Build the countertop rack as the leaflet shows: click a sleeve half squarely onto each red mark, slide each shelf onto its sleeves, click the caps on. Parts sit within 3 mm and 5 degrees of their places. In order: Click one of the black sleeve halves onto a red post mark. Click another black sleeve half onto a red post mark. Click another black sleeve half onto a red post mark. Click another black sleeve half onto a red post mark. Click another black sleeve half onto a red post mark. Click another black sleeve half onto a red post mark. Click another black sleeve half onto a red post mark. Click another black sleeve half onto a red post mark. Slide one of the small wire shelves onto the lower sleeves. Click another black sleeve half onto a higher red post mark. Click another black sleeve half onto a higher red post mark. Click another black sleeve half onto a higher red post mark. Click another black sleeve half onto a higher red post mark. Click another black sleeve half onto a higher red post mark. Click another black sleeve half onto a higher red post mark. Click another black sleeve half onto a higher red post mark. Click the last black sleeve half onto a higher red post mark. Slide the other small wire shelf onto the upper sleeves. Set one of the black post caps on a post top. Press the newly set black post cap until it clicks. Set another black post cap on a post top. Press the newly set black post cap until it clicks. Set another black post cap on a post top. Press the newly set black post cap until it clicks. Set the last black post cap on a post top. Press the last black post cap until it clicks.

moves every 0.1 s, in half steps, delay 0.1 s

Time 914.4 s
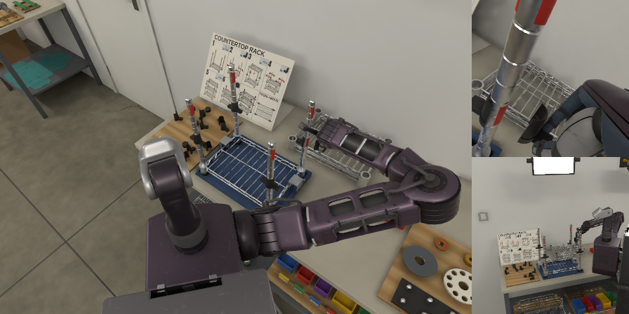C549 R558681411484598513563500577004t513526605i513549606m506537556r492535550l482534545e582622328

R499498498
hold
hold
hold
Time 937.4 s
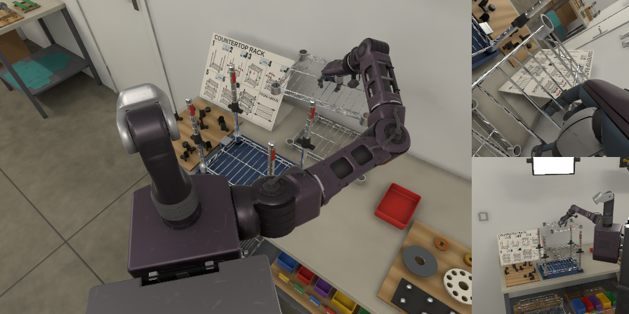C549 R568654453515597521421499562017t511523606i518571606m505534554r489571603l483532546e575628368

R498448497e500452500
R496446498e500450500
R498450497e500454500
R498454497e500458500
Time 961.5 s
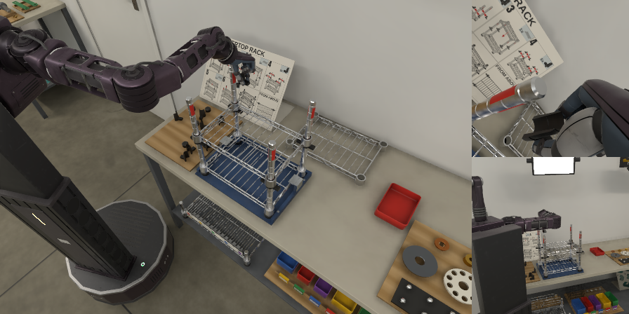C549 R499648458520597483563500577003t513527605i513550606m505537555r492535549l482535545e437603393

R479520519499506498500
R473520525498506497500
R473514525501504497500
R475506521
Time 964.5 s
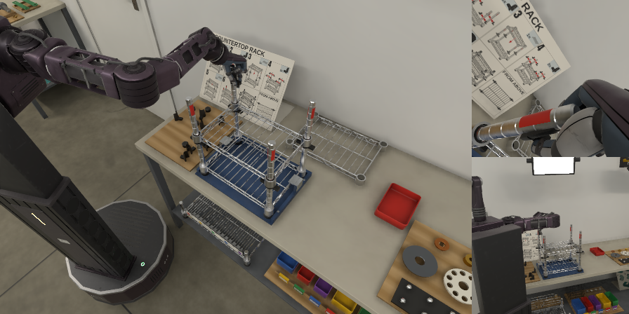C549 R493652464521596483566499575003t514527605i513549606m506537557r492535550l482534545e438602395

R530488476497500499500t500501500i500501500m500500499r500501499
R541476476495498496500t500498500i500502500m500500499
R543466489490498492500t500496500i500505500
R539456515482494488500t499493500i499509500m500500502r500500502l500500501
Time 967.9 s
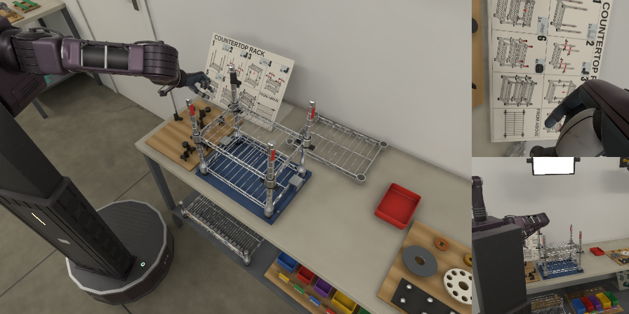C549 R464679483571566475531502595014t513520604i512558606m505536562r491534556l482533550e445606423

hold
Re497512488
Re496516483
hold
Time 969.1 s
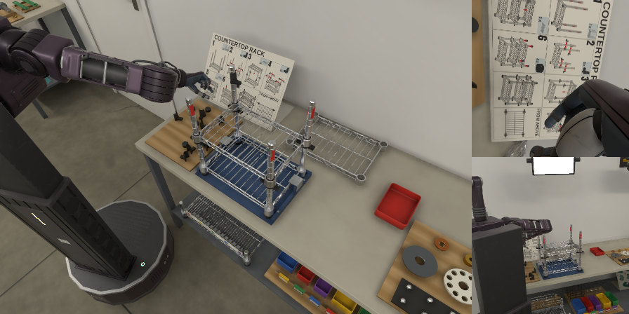C549 R464679483571566475531502595014t513520604i512558606m505536562r491534556l482533550e442616415

Re482542476
Re475554473
Re467564471
Re458574472
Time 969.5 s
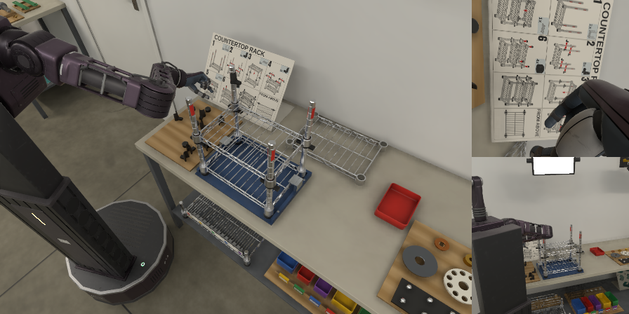C549 R464680483571566475531502595014t513520604i512558606m505536562r491534556l482533550e438625410

Re449580476
Re441582483
Re444572491
R497500499
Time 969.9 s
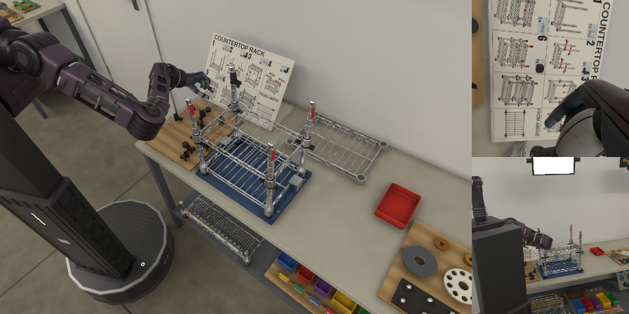C549 R464679483570566475532502595014t513520604i512558606m505536562r491534556l482533550e429640406

Re487516499
hold
hold
R498498501
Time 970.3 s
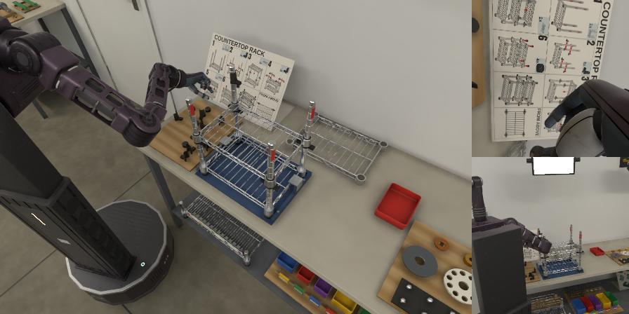C549 R464679483571566475532502595014t513520604i512558606m505536562r491534556l482533550e424646405

R494502499
R480518484499500498500
R463538469498500497500
R448554453500500496500
R439562442498500494500
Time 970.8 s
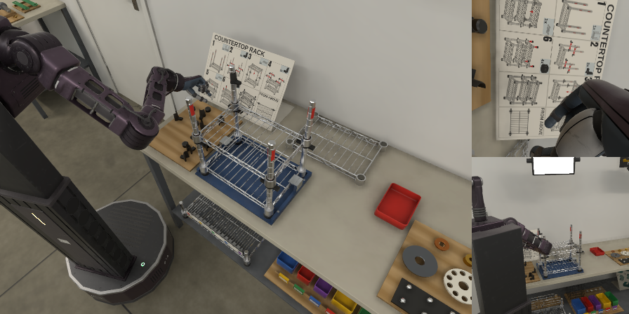C549 R461683480571565475531503595014t513520604i512558606m505536562r491534556l482533550e422647402

R435566437498502494500
R436568434498502494500
R438568433498504494500
R441566431500504493500
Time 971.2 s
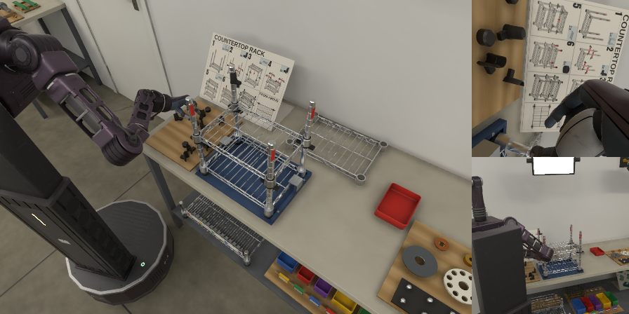C549 R448696468574562474532502595014t513520604i512558606m505536562r491534556l482533550e410652392

R443564430500504493500e436506456
R447560432498504494500e442502461
R456550443498504494500e453502471
R466538455498504497500
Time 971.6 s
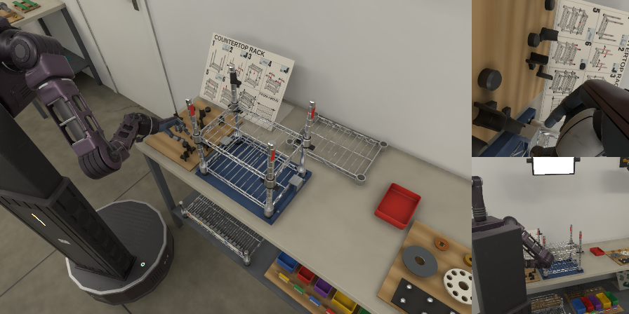C549 R437709454576559472535500594014t513520604i512558606m505536562r491534556l482533550e397654383

R482520476499502498500
R493508493
hold
hold
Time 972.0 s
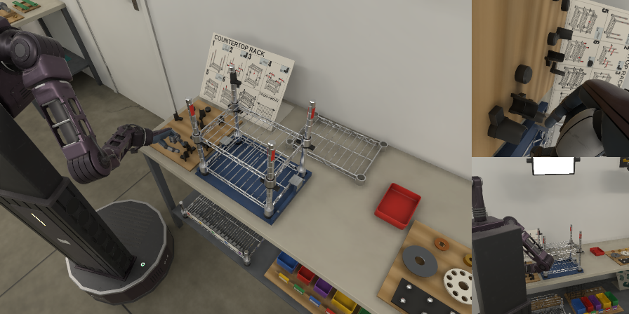C549 R433714447576557470536500593014t513520604i512558606m505536562r491534556l482533550e392654380

hold
hold
hold
R500498504
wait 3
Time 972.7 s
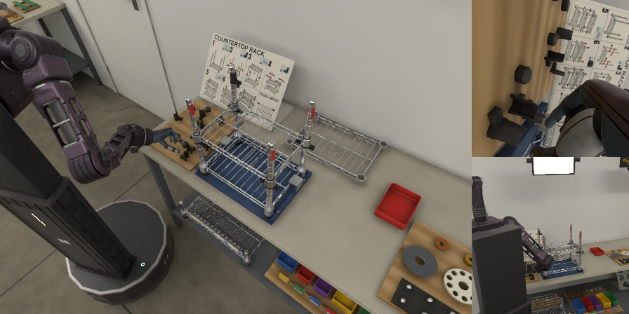C549 R433714448576557470536500593014t513520604i512558606m505536562r491534556l482533550e392654380

R498526501500502500500
R498552501500504500500
R498564501
R498556501500502500500
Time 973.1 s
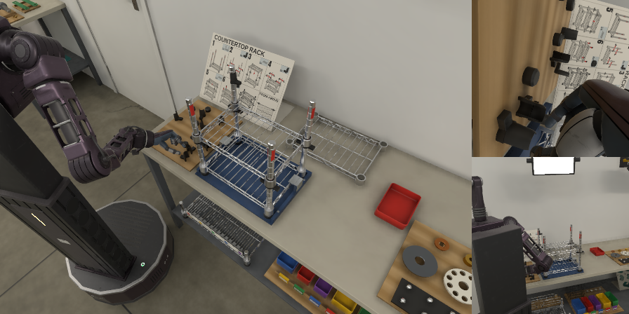C549 R433718447576557469537500593014t513520604i512558606m505536562r491534556l482533550e390657382

R497542502
R497528502
R498514501
hold
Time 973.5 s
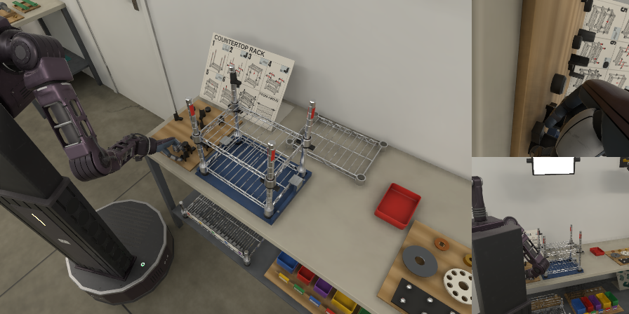C549 R433727448576557469538500592014t513520604i512558606m505536562r491534556l482533550e388660386

hold
hold
Rt500504501i501493500
hold
Rt500505500i501493499
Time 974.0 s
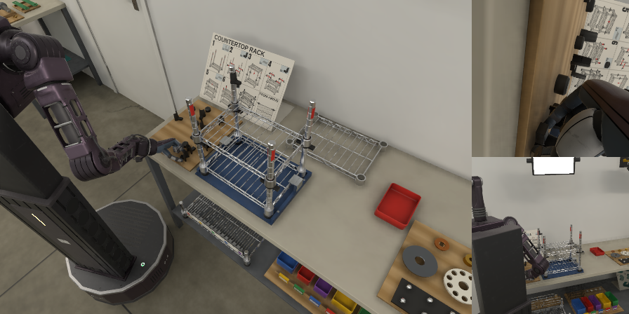C549 R433728447576557469538500592011t513522605i513555606m505536562r491534556l482533550e388661386

Rt500506500i501493500
Rt500506500i500494500
Rt500501499i500499499
Rt500506498i500495497m500500499r500500499
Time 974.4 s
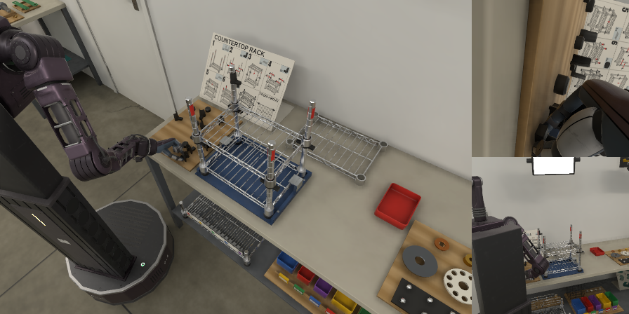C549 R433728447576557469538500592004t513526605i513550606m505537562r491534556l482533550e388661386

Rt501505498m500500497r500500497l501501498
Rt501506499i501495499
Rm500500497l501500498
Rt500505499r500501498l500500498
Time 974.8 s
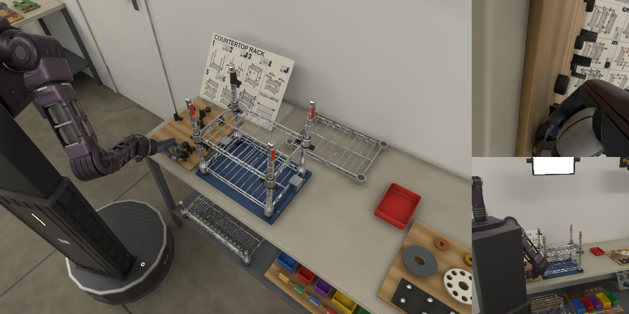C549 R433728447576557469538500592004t513526605i513549605m505537559r491534553l482533548e388661386

hold
hold
R498468501
R501434502
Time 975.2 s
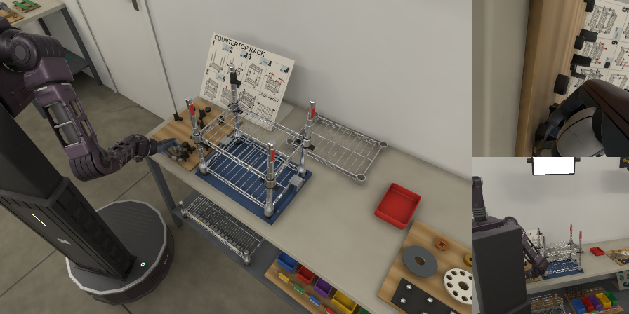C549 R433726447576558469538500592004t513527605i514549606m505537558r492534552l482533546e388660385

R507404503e528464465
R514392507e539460468
R529388512t501506498i501494498m500500499r500500499e549458476
R540388514500498500500t501507498i501493498m500500498l500501499e540462481
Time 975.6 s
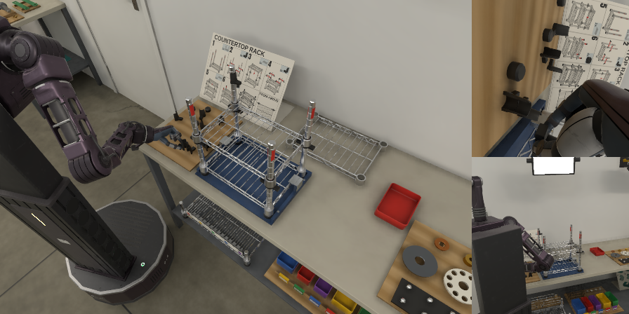C549 R435709448575558469538500592004t513527605i514549606m505537558r492534552l482533546e392654380

R548390515t501508498i501491497r500501498e532466484
R551392512502498499500t501509498m500500498l500501498e526472488
R554394510i501491497m500500498r500501498e525474491
R559394507r500501498e524478494
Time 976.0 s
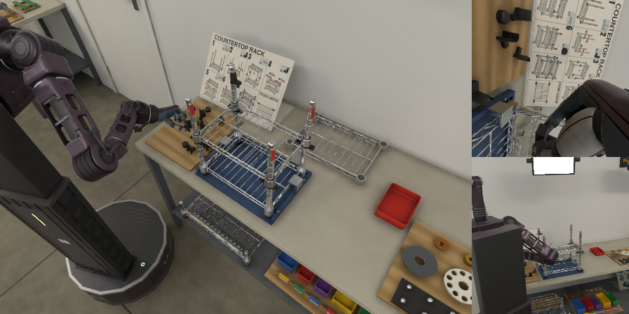C549 R445687450575558470537500593003t513527605i513549606m505537556r492535550l482534545e400647377

R563398502502500499500m500501498l500500499e531472497
R568402499e531476499
R572406497502502499500e538468499
R576408492503504501500e544460502
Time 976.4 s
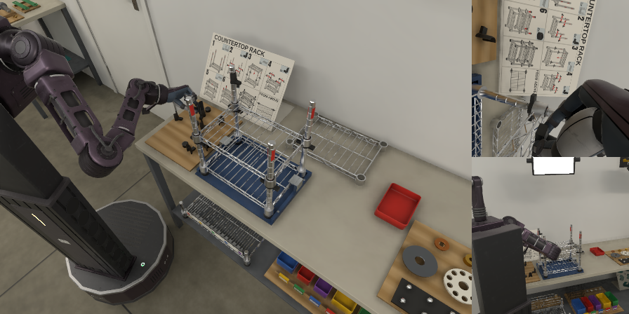C549 R460664450575559471537499593004t513527605i513549606m505538554r492536548l481535544e407640376

R581414488503506501500e546452501
R586420485503508501500
R592426481502510499500
R596436479500514500500
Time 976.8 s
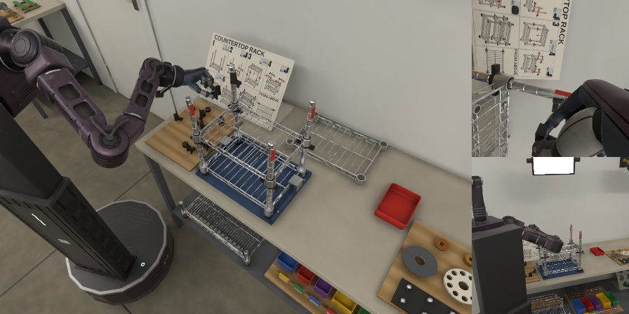C549 R475650448574560469541497591004t513527605i513549606m505538554r492536548l481535544e414633376

R600444478500516500500
R606450476500518500500
R610462474499520498500
R610474472499520498500e542482542
